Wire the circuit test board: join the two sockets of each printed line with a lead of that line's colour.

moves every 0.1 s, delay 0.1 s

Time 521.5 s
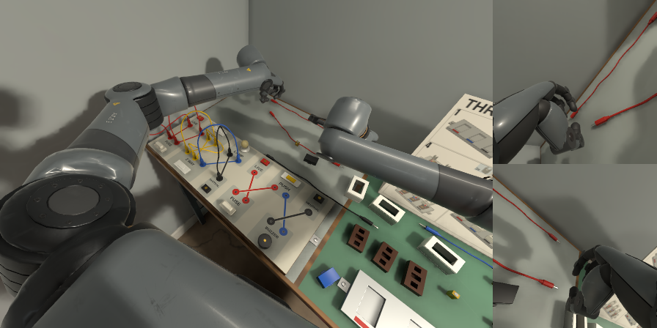C552 R579610344515598487581495559010t517528608i526565609m506544574r487540566e606560260 L523612421493598520420506441010t517472608i526435609m506456574r487460567e440560334 E528552

hold
hold
R500501498
R501501497 L500499497
hold
hold
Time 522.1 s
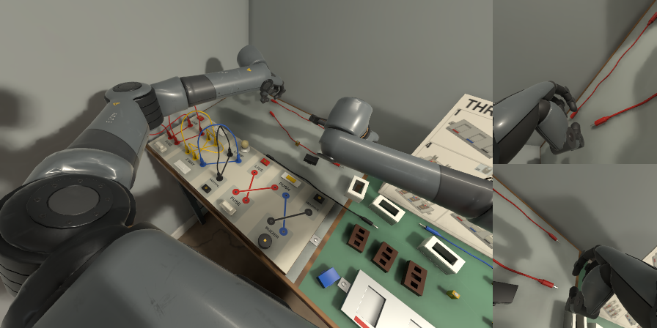C552 R580610344515598487581495559010t517528608i526565609m506544574r487540566e606560259 L523612420493598520420506441010t517472608i526435609m506456574r487460567e440560334 E528552

hold
L501507494507499504500
L503513489514499507500
L505518486516499508500
L505520487516499508500
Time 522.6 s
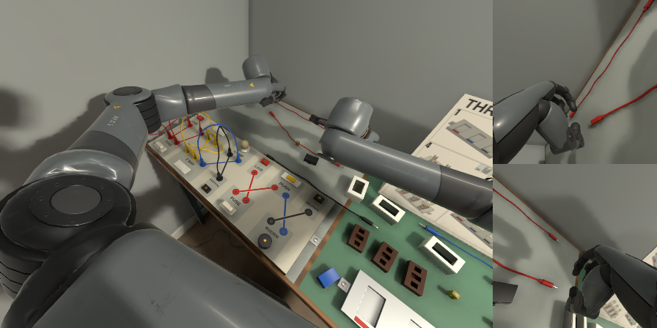C552 R580610344515598487581496559010t517528608i526565609m506544574r487540566e606560259 L524615418486594532420509441010t517472608i526435609m506456574r487460567e438562333 E528552

L505521489517499508500
L503520491516499507500
L501516494510500504500
L500513497
L499510499
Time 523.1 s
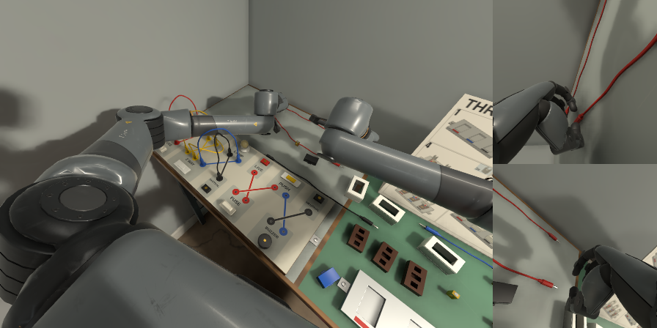C552 R580610344515598487581496559010t517528608i526565609m506544574r487540566e606560259 L526625415476581553419514443010t517472608i526435609m506456574r487460567e439572330 E528552

L499509499
L499505499
Lt501498500i500502500e510500502
Lt501495498i499505498m500500497r500500497
Lt502491497i499509497
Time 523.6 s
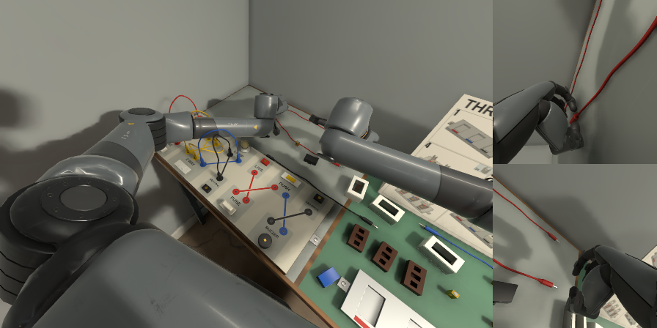C552 R580610344515598487581495559010t517528608i526565609m506544574r487540566e606560260 L526627415476581554419514443009t517471607i526436608m506456574r487460567e440573330 E528552

Lm500500497r500500497
Lt501497500i500502500m500500497r500500497
Lm500500497r500500497
L498501498t501497499i500503499m500500497r500500497
L498500498t501495498i500505498m500500497r500500497
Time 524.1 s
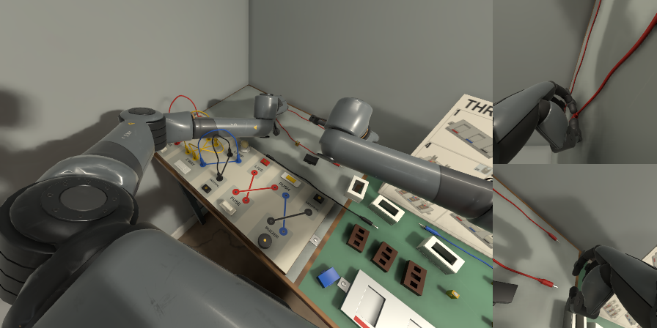C552 R580610344515598487581495559010t517528608i526565609m506544574r487540566e606560259 L526627415476581554419514443000t518465605i525441606m506456569r487460561e440573330 E528552

Lt500493498i499508498m500500497
L499500499t500496499i499505499m500500497r500499498
Lt501497499m500500497r500499498
Lt501498500i500503499m500499498
Li500502499r500499499
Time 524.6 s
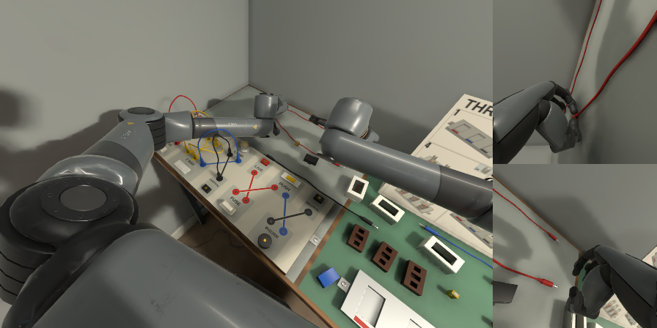C552 R580610344515598487581495559010t517528608i526565609m506544574r487540566e606560259 L526627415476581553419514443000t517464606i525442607m506456564r487459558e439573330 E528552

Li500503499
Lt501496498i500504498r500498499
Lt501498499i500502499
hold
Lt501497499i500504499
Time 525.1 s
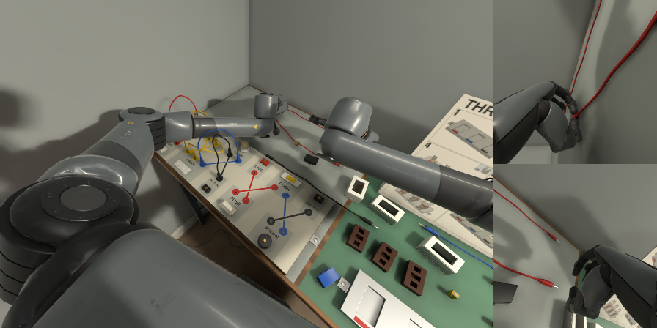C552 R580610344515598487581496559010t517528608i526565609m506544574r487540566e606560259 L526627415476581553419514443000t518465606i525443607m506455564r486457556e439573330 E528552

L499499499499500500500
L499491498496500499500t501496499
L499481498492499498500
L500474496489499496500
L501474495486499495500
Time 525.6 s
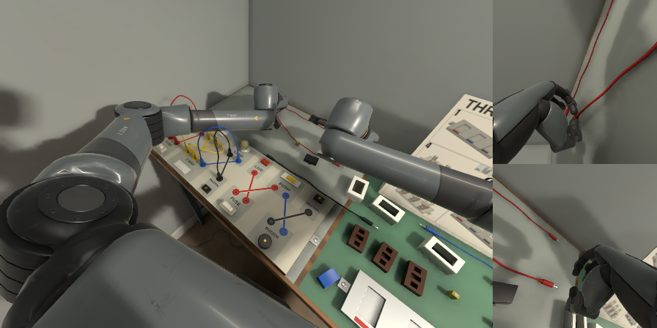C552 R580610344515598487581496559010t517528608i526565609m506544574r487540566e606560259 L526622414477586546420510441000t518465607i525443608m506455564r486457556e439570331 E528552

L501481496485499494500
L501488498486499493500
L500495500488499493500i500504498
L500498500491499494500
L500500499495499497500
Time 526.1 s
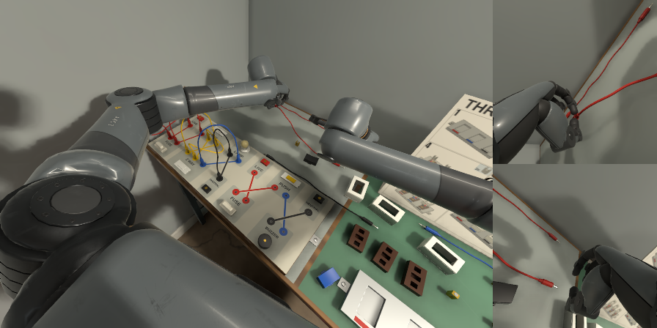C552 R580610344515598487581496559010t517528608i526565609m506544574r487540566e606560259 L527615413488597523422505438000t518464607i525443608m506455564r486457556e439563333 E528552

hold
hold
L499500498
R499501499499500499500
R496505502496499495500
R493509506492499490500
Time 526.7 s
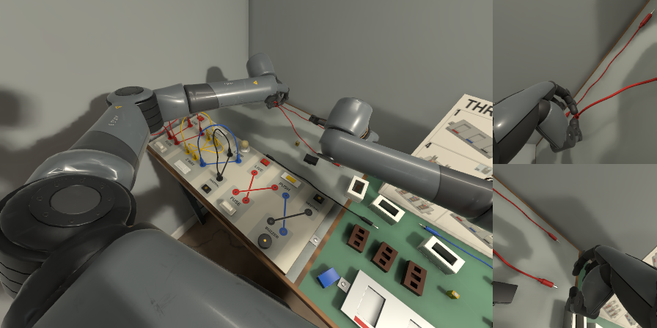C552 R580610344516598486581495559010t517528608i526565609m506544574r487540566e606560260 L527614413489597520422504437000t518464607i525443608m506455564r486457556e439562333 E528552

R491512508489499487500
R490514508489499487500
R491515507489499487500
R492516506489498487500
R494515504490498487500
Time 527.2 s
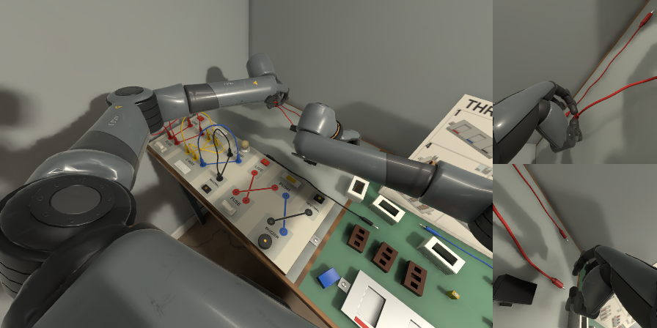C552 R577616348537588469578490562010t517528608i526565609m506544574r487540566e592561272 L527615413489597520422504437000t518464607i525443608m506455564r486457556e439562333 E528552

R495515502491499488500
R497512500495499493500
R499511499
R501510497500500500500
R500508497
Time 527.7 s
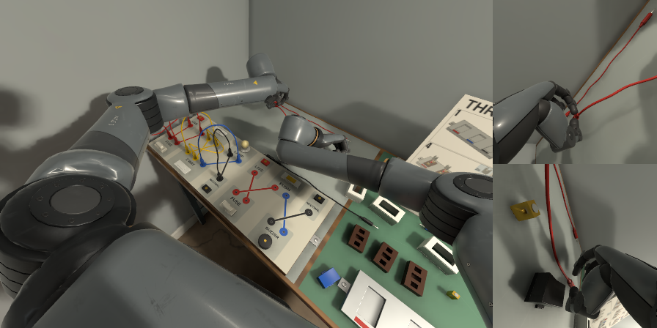C552 R575623350551576459574485565010t517528608i526565609m506544574r487540566e580565277 L527615413489597520422504437000t518464607i525443608m506455564r486457556e439562333 E528552

R499505498
hold
hold
R499503498t501503500i500497500
R499502498t501505500i500495500
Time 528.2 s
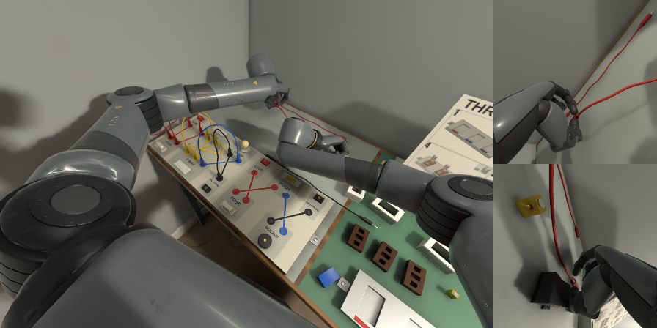C552 R575625350551576459575484565010t517528608i526565609m506544574r487540566e579565278 L527614413489597521422505437000t518464607i525443608m506455564r486457556e439563333 E528552

R499501498
Ri500495500
Ri500495500
Rt500501500i500495500
Rt499502500i499495500
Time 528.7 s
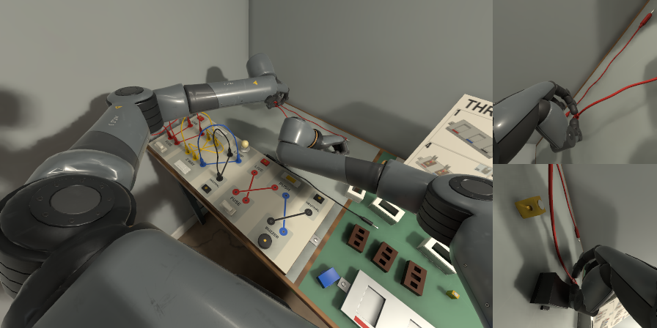C552 R575624350551576459575485565002t518533608i525558609m506544574r487540566e580565277 L527614413489597520422504437000t518464607i525443608m506455564r486457556e439562333 E528552

Rt499504500i499495500
Rt500500499i500499500
Rt501503498i500497498m500500499r500501499
Rt502507496i500493495m500500497r500500497
Rt502510495i499491494
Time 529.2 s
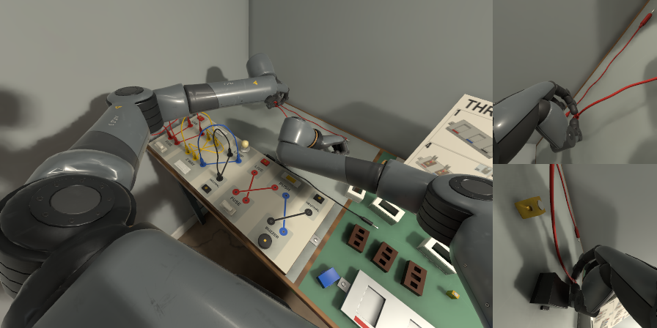C552 R575624350551576459575485565000t517534607i525556609m506544574r487540566e580565277 L527614413489597521422504437000t518464607i525443608m506455564r486457556e439562333 E528552

R499501498m500500497r500500497 L499499498500500499500
R500493497503500503500t502510496i499490495m500500497r500500497e504494500 L499495498499497497500
R501484497506500507500m500500497r500500497 L499490496497494495500
R504474497510501510500t502509496i499491495m500500497r500500497 L499484491496491493500e503496502
R505469495512502512500t502508496i500492495m500500497r500500497 L501478486495489491500
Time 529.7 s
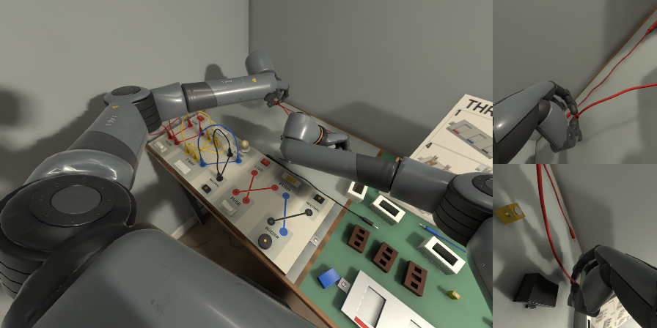C552 R575620349545581464576486564000t517534608i525555609m506544569r487540561e584562276 L527611412493598517427507432000t518464607i525443608m506455564r486457556e438562333 E528552

R507467494512502513500t502507497i500493496m500500497r500501497 L502475482495488490500
R508467493512502513500t502508496i499492495m500500497 L502475477494487490500
R509468493513503512500t502510495i499491494m500500497r500501499e525491481 L504475473494487490500
R509469493512503512500i499490494m500501498r500501499e522491481 L505475470494487490500t500495498i499506497
R510469493512503512500r500502499e521494479 L506475467494486490500t501494497
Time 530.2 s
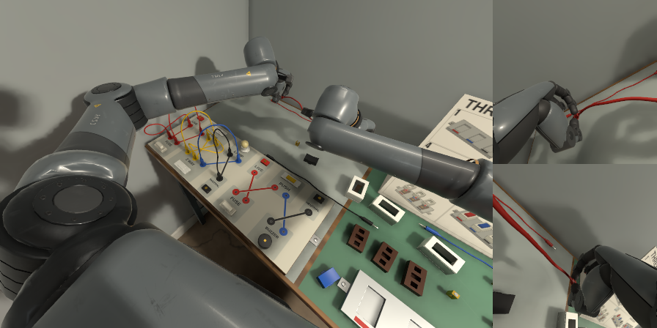C552 R579602347523596484581490558000t517534608i525555609m506544564r487541557e601557266 L530598401509599507447511416000t518464607i525443608m506455564r486457556e431560331 E528552

R510471492512504512500e518498480 L507475466494486490500t501493497i499508496
R509473492512504512500t502507497i499493496e517498479 L508477465493487490500t502491497i500508495
R509474492512505512500t502504498i500495497 L509479465493487491500t502490496i499509494
R508475492513505511500 L509480466494486491500i499510494
R507477492513505511500 L509481468494486491500
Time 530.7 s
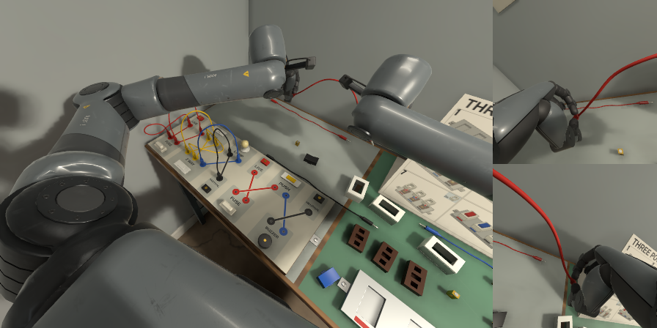C552 R583586345499600507586497550000t517534608i525555609m506545563r486543556e612554253 L535584382527596501473509404000t517464607i525443609m506455564r486457556e428559330 E528552

R507480493512505511500 L509484470493486491500
R505483494512505510500 L509485472494486491500
R504486495512506510500 L509488475494486491500t502492496i499509494
R503490495512506509500 L508490479494486491500t502495498i500506496m500500499
R502493496513506509500 L506493482494486491500t502496498i500505497e516503504
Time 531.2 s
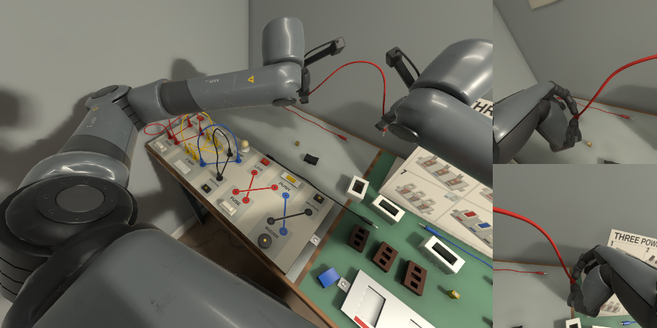C552 R586576343482593531591504541000t517534608i525555609m506545563r486543556e618556241 L541575368544590500501500400000t517464607i525443609m506455564r486457556e432561331 E528552

R500496497512506508500 L504495486494487492500
R499498498508504505500 L503498492495488493500
L501500496496491495500
R500501499501500501500 L500501498498495497500
Re499498503 L499500499
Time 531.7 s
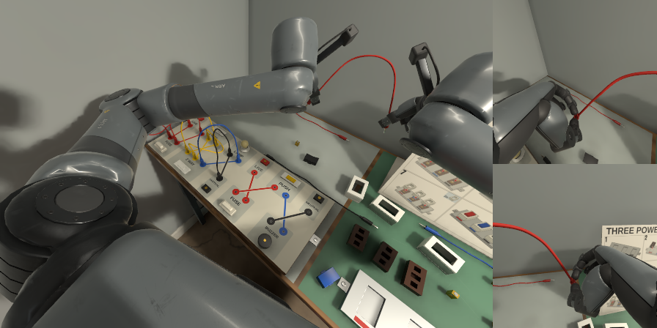C552 R586574342475586546593508536000t517534608i525555609m506545563r486543556e620560235 L544573363555583503521489403000t517464607i525443609m506455563r486457556e436563332 E528552

hold
hold
hold
B499500499
R499500499 B491500495
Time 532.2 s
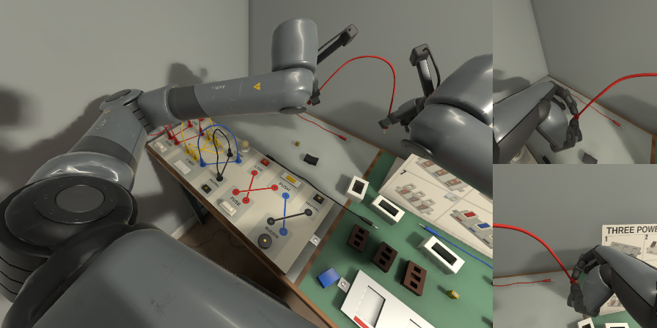C552 R586574342475585546593508536000t517534608i525555609m506545563r486543556e620559234 L544573363556583504522489403000t517464607i525443609m506455563r486457556e436564332 E528552

L499500498 B477500488
B463501480
B452501473
R498497491 L498496491 B446502471
B447501472
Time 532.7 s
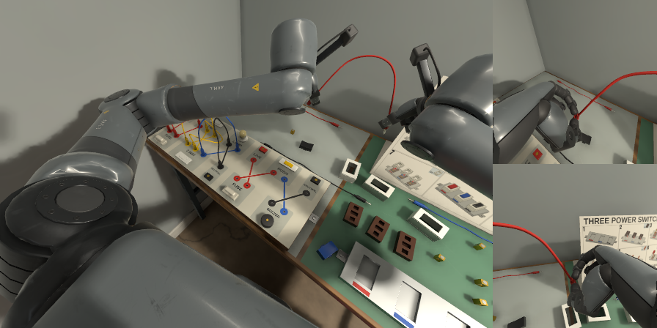C552 R585575341475585545593508536000t517534608i525555609m506545563r486543556e620559237 L543574362555583503522489403000t517464607i525443609m506455563r486457556e435564332 E528552

Lm500500501 B452501474
B464501483
R506511514 L506512514 B480500489
B494500502
B498500518
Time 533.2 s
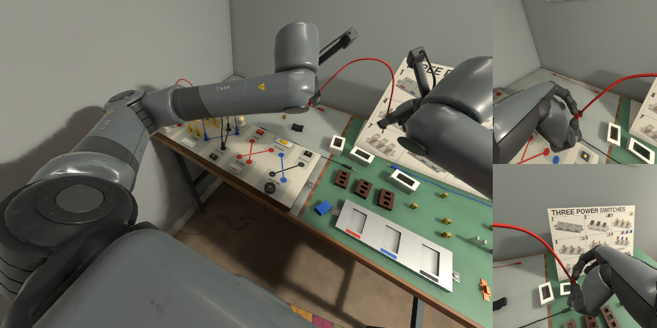C551 R587575346475585546593508536000t517534608i525555609m506545563r486543556e621561239 L545574366555583504522490403000t517465607i525443609m506455564r486457556e439565336 E528552

B495500533
R499499498 L499499498 B491500548
B489499559
L496501500 B487499566
B486499568
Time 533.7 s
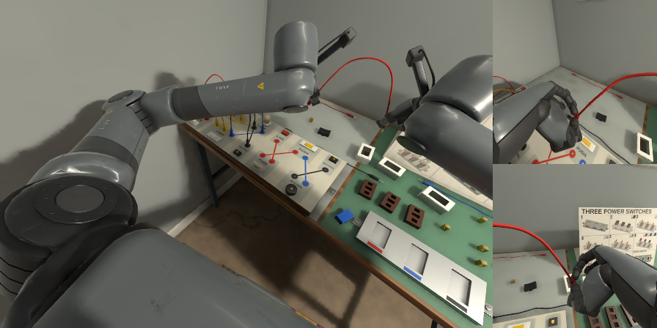C551 R587575346475585546593508536000t517534608i525555609m506545563r486543556e622561237 L545574366555583504522490403000t517465607i525443609m506455564r486457556e442565338 E528552

B486499565
B488499559
B490500548
B493500533
L502502501 B496500516
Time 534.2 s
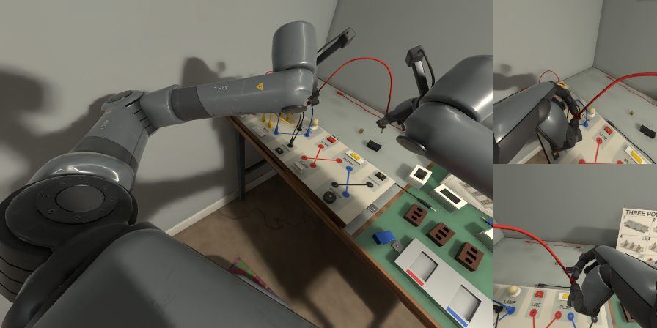C551 R587575346475585546593508536000t517534608i525555609m506545563r486543556e622561238 L545574366556583504522489403000t517465607i525443609m506455564r486457556e440565337 E528552

R503502499 L504501499
hold
hold
hold
hold
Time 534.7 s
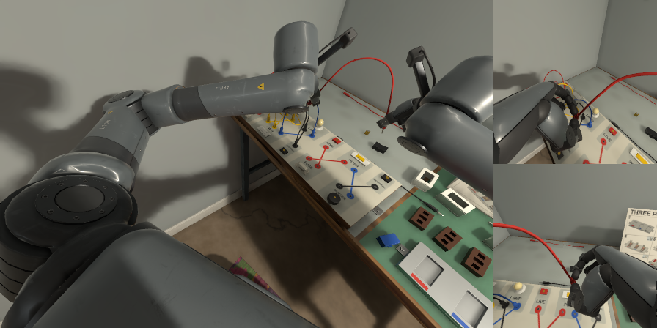C551 R588575346475585546593508536000t517534608i525555609m506545563r486543556e621561239 L545574366556583504522490403000t517465607i525443609m506455564r486457556e439565336 E528552

hold
L500501500
hold
hold
R500501500 L500500500
R503504500502497502500 L503492500500499497500
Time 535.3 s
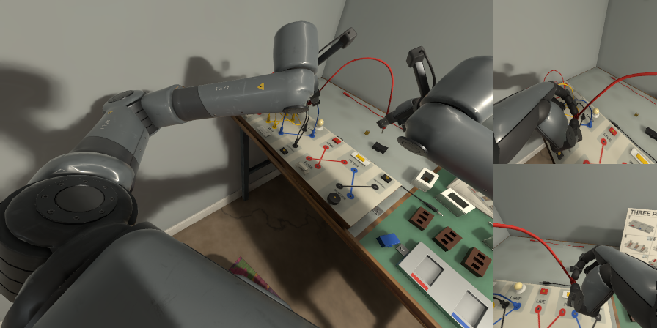C551 R588575346475585546593508536000t517534608i525555609m506545563r486543556e621561239 L545574366556583504522490403000t517465607i525443609m506455564r486457556e439565336 E528552

R508508502504494505500 L509486500500499493500
R519518505506492507500 L519488500500498491500
R530528507508491508500 L528494500500498490500
R537534510508491508500t502505498i500494496 L533506500500498490500
R538534511507492508500t502507498i500493495 L532519500500498492500
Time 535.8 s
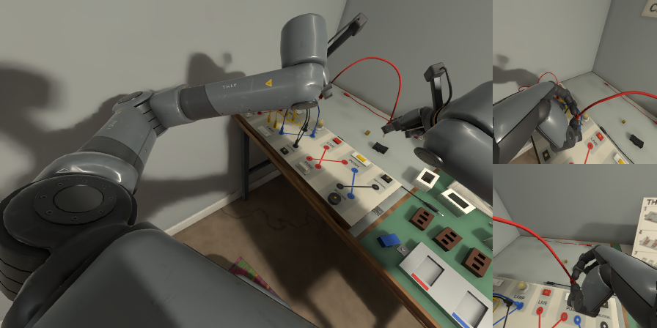C551 R595582348462578549587513547000t517534608i525555609m506545563r486543556e624565229 L553569366565575505523487404000t517465607i525443609m506455564r486457556e445567337 E528552

R536533511507492507500t502508497i499492494 L528531500500498492500t502495498i500506496e514516497
R533531511506492506500t502509496i500491494 L523539500500499492500t502494497i500507495
R528526509506494506500t502510496i499490494e499504498 L518544500501499494500t502493497i500508495
R522520507505495505500t502511495 L514547500501499495500t501491496i499509494
R516515505504495504500i499490493 L509549499501499495500t501492497i499508495
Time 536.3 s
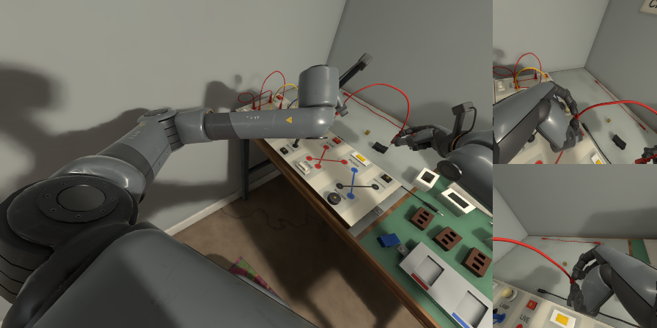C551 R613598354445567550577517561000t518534608i525555609m506545563r486543556e623571223 L568585366575566507524484404000t518465607i525443608m506455564r486457556e452577334 E528552

R511510504504495504500t502509496i499491494 L505549499501500495500t501494498i499507496e496522489
R506505503504497503500t502506498i500494496 L502542500501500496500t502495498i500506496e496516491
R502503502503498502500t502504498i500495497 L501532500t502496498i500505497e497512493
R500502500 L500518499
Rt501505498
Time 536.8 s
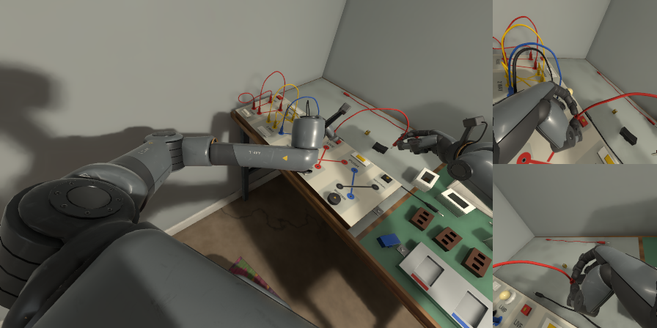C551 R618602356437559550571517568000t518534608i525555609m506545563r486543556e622572223 L572608366579561508523484404000t518465608i525443608m506455564r486457556e451588328 E528552

hold
hold
R500501500
hold
L500501501
R500502500 L501501502
